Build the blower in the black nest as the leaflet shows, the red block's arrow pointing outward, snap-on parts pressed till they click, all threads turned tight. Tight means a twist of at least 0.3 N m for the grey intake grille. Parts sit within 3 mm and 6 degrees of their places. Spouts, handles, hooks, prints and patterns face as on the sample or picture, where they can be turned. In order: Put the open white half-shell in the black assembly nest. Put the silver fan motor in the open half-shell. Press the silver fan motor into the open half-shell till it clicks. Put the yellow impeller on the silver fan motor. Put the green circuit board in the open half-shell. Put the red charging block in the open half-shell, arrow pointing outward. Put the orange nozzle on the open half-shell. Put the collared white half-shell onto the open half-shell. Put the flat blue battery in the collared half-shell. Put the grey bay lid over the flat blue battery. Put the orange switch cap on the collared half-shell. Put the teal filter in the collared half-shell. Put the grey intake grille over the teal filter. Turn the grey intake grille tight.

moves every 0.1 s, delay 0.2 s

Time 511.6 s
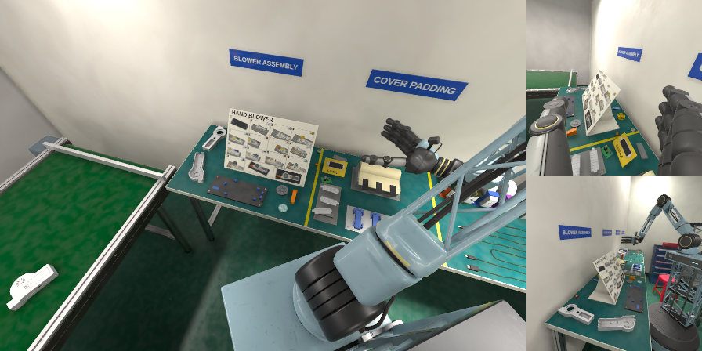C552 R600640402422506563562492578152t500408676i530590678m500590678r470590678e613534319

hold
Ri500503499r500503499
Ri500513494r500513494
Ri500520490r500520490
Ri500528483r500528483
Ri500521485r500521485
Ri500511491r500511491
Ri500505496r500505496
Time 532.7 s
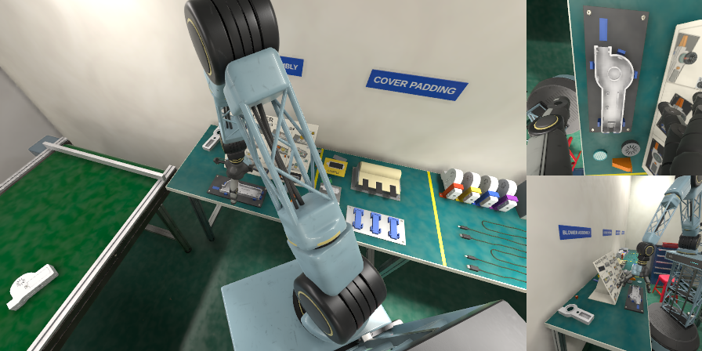C552 R474708405502600505529494596152t500408676i530624657m500590678r470624657e488536350

R502488500500499500500t500506500m500494500
R506478500500498500500t500509500m500491500
R512471501500497500500t500510499m500490499
R525467502500497499500t500509499m500490499
R538467504500496498500t500508499m500490499
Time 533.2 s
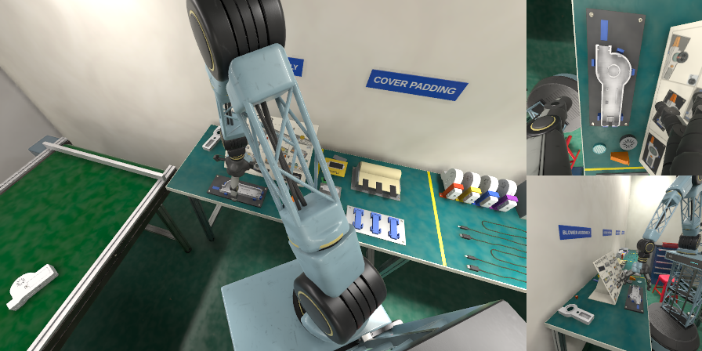C552 R477698405502600506525494597136t500419677i530624657m500578678r470624657e492531345

R547469506501493497500t500507500m500490500
R550471509502489497500t500506500m500490500
R549470510503485496500t500507500m500489500
R547467512503481496500t500507499m500489500
R545465513503477497500t500508499m500489500
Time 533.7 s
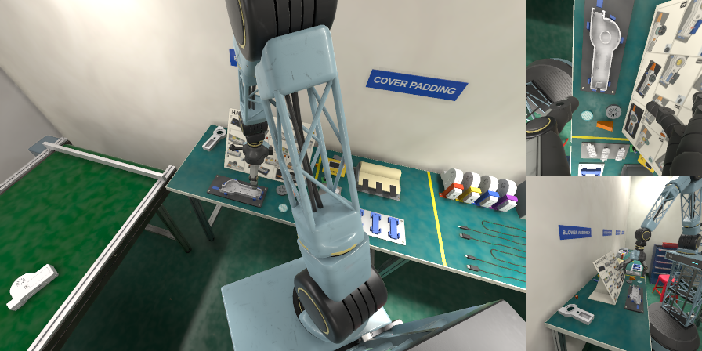C552 R500682410505599510507490599110t500429676i530624657m500562678r470624657e507520337

R544465516503476498500t500508499m500489500
R541468516503477500500t500508500m500488499e533487484
R537472515502479501500t500509500m500488494e524491486
R535475515501481502500t500509501m500488489e519494490
R534477516501482503500t500510500m500489485e517496495
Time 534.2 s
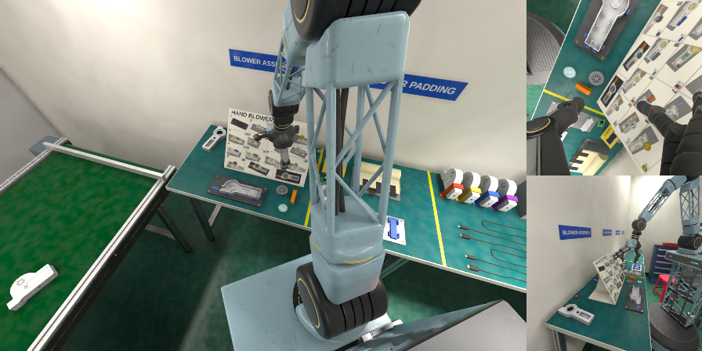C552 R521666418500599516467485593080t500440676i530625657m500543674r470624657e525512329

R535479517501483504500t500509500m500491488e516498499
R536481520500484505500t500509496m500491493e514501506
R539482523499485506500t500510492m500491498e512506515
R542484528497486508500t500511487m500494499e513511525
R544487533495488509500t500511485m500496500e518517536
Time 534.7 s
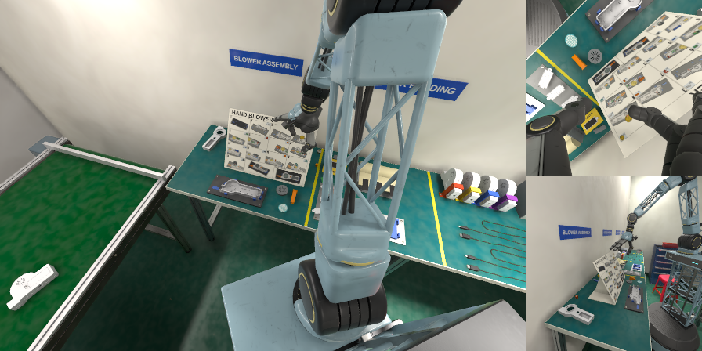C552 R537657427488598514445482582053t500453673i530625657m500529660r470624657e533512330

R545491538494490510500t500510489e524524545
R545497541493492509500t500509494e528530551
R543504541493493508500t500507499e529536554
R541512541495491505500t500503502
R537522538500488503500t500500502
